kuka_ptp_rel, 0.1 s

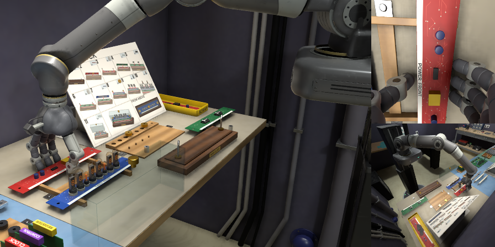R joints -19 76 3 51 -21 60 18, 750 244 27, 4 -1 -100, 98 -21 4, 60, tips 0 -43 176, 30 40 178, 0 40 178, -30 40 178. Torso joints 890. Base. Camera 135 1078 541, 27 -89 -36, -95 -30 3

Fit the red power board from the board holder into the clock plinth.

PTP_REL {A1 0.01, A2 -0.11, A3 0.01, A4 0.19, A5 0.02, A6 -0.11, A7 0.05}
GRIP(59.6)
